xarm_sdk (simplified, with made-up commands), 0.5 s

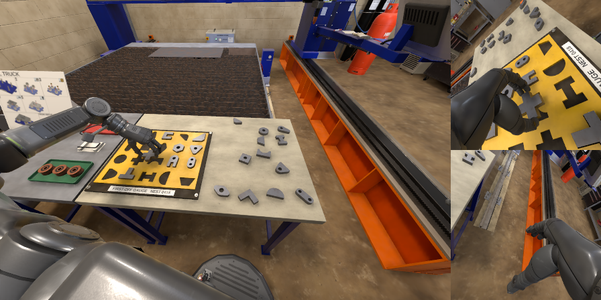R 331 -399 1063, 0 0 -100, 100 0 0, 96, tips 15 -12 123, 21 106 124, 4 106 125, -13 107 122, -28 104 102. L 363 474 928, 0 -1 -100, -34 94 -1, 51, tips 15 -12 124, 23 -78 125, 6 -78 125, -10 -43 56, -22 -42 51. Base. Head 20 45. Camera 83 29 1390, 64 24 -73, 34 -94 -1
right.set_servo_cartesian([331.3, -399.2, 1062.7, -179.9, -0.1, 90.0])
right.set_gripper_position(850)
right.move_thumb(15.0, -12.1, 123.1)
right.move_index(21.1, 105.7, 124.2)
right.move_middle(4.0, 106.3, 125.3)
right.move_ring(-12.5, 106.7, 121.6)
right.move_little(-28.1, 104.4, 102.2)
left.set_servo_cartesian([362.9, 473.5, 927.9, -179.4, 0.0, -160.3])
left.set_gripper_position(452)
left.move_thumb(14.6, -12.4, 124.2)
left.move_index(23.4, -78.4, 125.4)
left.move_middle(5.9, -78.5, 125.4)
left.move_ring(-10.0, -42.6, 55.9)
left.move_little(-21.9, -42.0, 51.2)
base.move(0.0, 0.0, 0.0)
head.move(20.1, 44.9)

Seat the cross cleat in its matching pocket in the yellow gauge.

right.set_servo_cartesian([331.3, -399.0, 1062.7, -179.9, -0.1, 90.0])
right.move_thumb(14.9, -12.0, 123.1)
left.set_servo_cartesian([348.2, 543.9, 911.0, -179.9, -0.1, -163.8])
left.set_gripper_position(319)
left.move_thumb(15.2, -29.4, 121.8)
left.move_index(22.8, -71.0, 124.4)
left.move_middle(6.5, -69.6, 123.4)
left.move_ring(-10.3, -42.0, 56.0)
left.move_little(-21.2, -41.2, 50.8)
base.move(0.1, 0.1, 0.0)
